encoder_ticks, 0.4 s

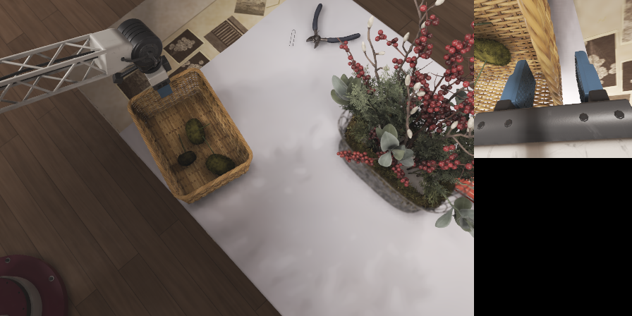R joints 4 48 0 64 -7 68 10, 1152 -96 118, 0 -12 -99, 20 97 -11, 50. Camera 974 -725 1124, 18 28 -94, 75 -66 -5
2091,2595,2046,2773,1965,2822,2165,50

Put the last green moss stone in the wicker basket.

2085,2573,2028,2750,1968,2883,2162,50
